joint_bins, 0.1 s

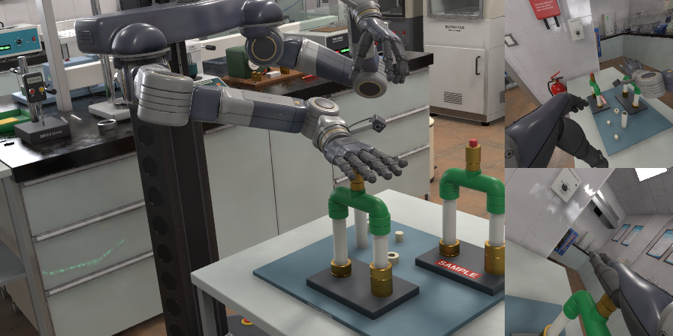R joints 30 91 -107 82 19 -82 105, 672 -245 196, 49 -34 -80, 66 -46 60, 30, tips 55 104 74, 26 143 97, 4 154 102, -17 143 100, -40 123 85. L joints 37 71 -39 109 68 -97 47, 467 101 327, -1 -43 -90, -97 21 -9, 96, tips 15 12 123, 21 -106 124, 4 -106 125, -13 -107 122, -28 -104 102. Torso joints 526. Base. Camera 1197 -1114 629, -64 70 -33, 76 65 -10

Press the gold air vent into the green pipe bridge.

129 129 129 130 129 127 127 80 128 128 128 128 128 128 128 128 128 128 128 128 128 128 128 128 128 128 128 128 128 128 255 128 128 128 128 128 128 128 128 128 128 128 128 128 128 128 128 128 128 128
